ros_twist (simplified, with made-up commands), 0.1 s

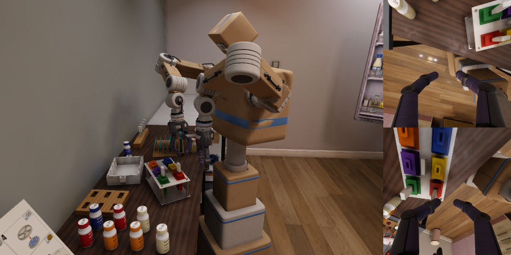R 301 44 188, -6 20 -98, -97 -25 1, 25, tips 0 -21 146, 0 20 146. L 279 235 221, 0 0 -100, -9 -100 0, 34, tips 0 26 146, 0 -25 146. Base. Camera 596 1013 683, -31 -89 -35, -94 33 -1

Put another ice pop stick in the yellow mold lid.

right_twist: {linear: {x: 0.002, y: 0.005, z: -0.001}, angular: {x: 0.00, y: 0.00, z: 0.00}}
right_gripper: {position: 0.024}
right_thumb: {thumb_x: 0.000, thumb_y: 0.000, thumb_z: 0.000}
right_index: {index_x: 0.000, index_y: 0.000, index_z: 0.000}
left_twist: {linear: {x: 0.002, y: 0.005, z: -0.002}, angular: {x: 0.00, y: 0.00, z: 0.00}}
left_gripper: {position: 0.035}
left_thumb: {thumb_x: 0.000, thumb_y: 0.000, thumb_z: 0.000}
left_index: {index_x: 0.000, index_y: 0.000, index_z: 0.000}
cmd_vel: {linear: {x: 0.000, y: 0.000}, angular: {z: 0.00}}
